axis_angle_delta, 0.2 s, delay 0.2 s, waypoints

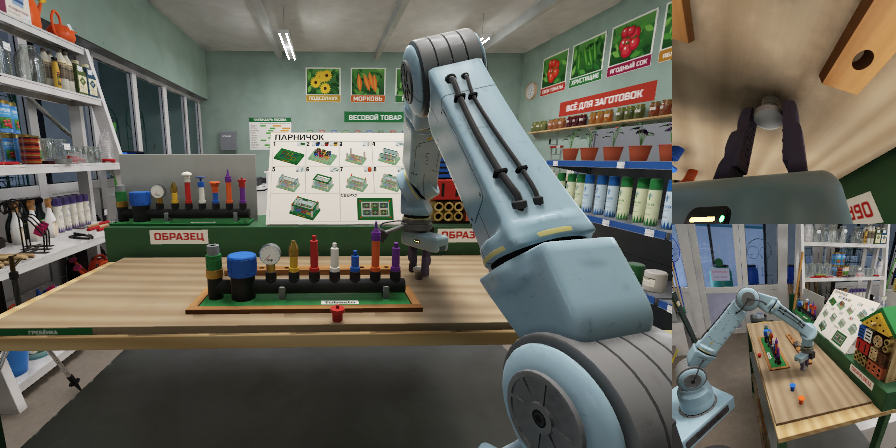R 453 -378 40, 0 0 -100, 97 -24 0, 26. Base. Camera 42 324 288, 67 -72 -18, -73 -69 0

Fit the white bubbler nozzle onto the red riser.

position: 0.2 0.9 1.5; rotation: 0.52 -0.85 -0.07 0.2; gripper: 1.6
base: 0.0 0.0 0.0
